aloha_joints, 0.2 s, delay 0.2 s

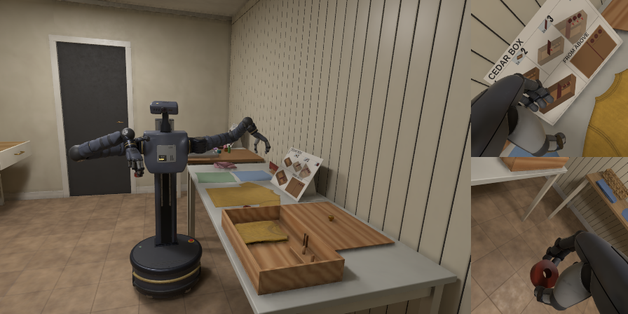R joints 86 55 -61 127 75 -88 49, 461 -165 193, 0 0 -100, 94 35 0, 38, tips 16 20 125, 23 73 126, 6 73 125, -10 43 56, -22 42 51. L joints 81 121 -51 116 74 -99 60, 244 624 252, 0 0 -100, -34 -94 0, 50, tips 15 -14 124, 21 -79 125, 4 -79 125, -12 -80 122, -27 -82 109. Torso joints 572. Base. Camera 1984 -92 605, -94 29 -21, 28 96 4
[1.406, 2.116, -0.891, 2.021, 1.297, -1.729, 1.052, 0.52, 0.015, -0.014, 0.124, 0.021, -0.079, 0.125, 0.004, -0.079, 0.125, -0.012, -0.080, 0.122, -0.027, -0.082, 0.109, 1.505, 0.965, -1.065, 2.224, 1.316, -1.535, 0.854, 0.39, 0.016, 0.020, 0.125, 0.023, 0.073, 0.126, 0.006, 0.073, 0.125, -0.010, 0.043, 0.056, -0.022, 0.042, 0.051, 0.572, 0.000, 0.000, 0.000]

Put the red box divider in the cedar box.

[1.450, 2.231, -0.947, 2.032, 1.312, -1.683, 0.993, 0.52, 0.015, -0.014, 0.124, 0.021, -0.079, 0.125, 0.004, -0.079, 0.125, -0.012, -0.079, 0.122, -0.027, -0.082, 0.109, 1.505, 0.965, -1.065, 2.224, 1.316, -1.535, 0.854, 0.23, 0.016, 0.029, 0.123, 0.023, 0.069, 0.125, 0.006, 0.068, 0.124, -0.010, 0.044, 0.055, -0.021, 0.042, 0.051, 0.572, 0.000, 0.000, 0.000]
